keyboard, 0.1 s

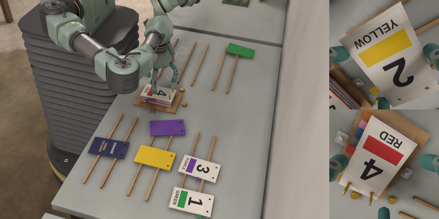R -4 885 1086, 0 100 0, 29 0 96, 98, tips 0 -57 147, 50 29 147, -49 28 147. L 2 877 1245, 0 100 0, 30 0 96, 99, tips 0 61 146, 48 -29 146, -48 -28 147. Base. Camera 968, 1 69 72, 100 -2 0

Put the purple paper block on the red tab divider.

R> z6 thumb 0 -4 1 index 3 2 1 middle -4 3 1 L> x2
